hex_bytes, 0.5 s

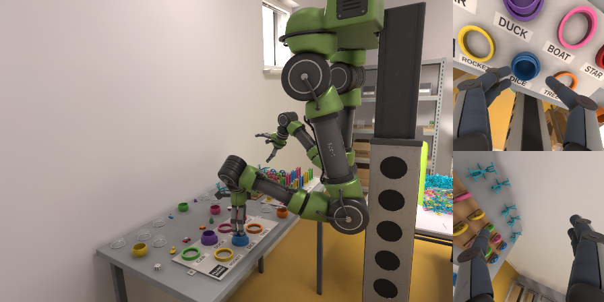R 182 308 1463, -56 43 71, -27 -90 34, 126, tips 0 -75 146, 12 74 147, -12 74 147. L 22 464 893, 0 100 0, 25 0 97, 56, tips 0 37 145, 12 -36 146, -12 -36 147. Base. Camera 532, -1 21 98, 100 6 0

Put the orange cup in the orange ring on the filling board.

800800800800800800000800800800800800800800800800540C9C79F8037F28808D4800800800800800800800800800800800800
